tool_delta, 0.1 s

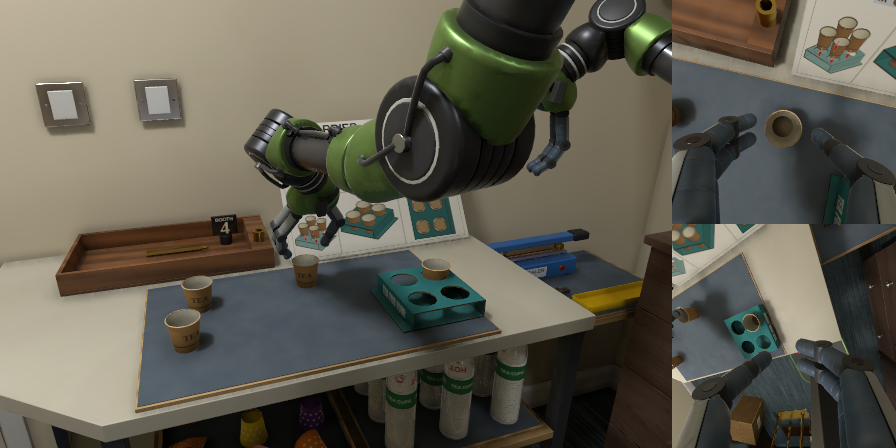R 304 193 774, -20 98 1, 98 20 1, 26, tips 0 -22 146, 12 21 146, -12 21 146. L -60 344 802, -17 92 36, 91 0 42, 59, tips 0 39 145, 12 -37 146, -12 -38 146. Base. Camera 1257, -1 36 93, 100 2 0

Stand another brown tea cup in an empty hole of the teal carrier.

R500500500t500500500i500500500m500500500 L491500523500500500490t500494500i500505500m500505500 B500500500
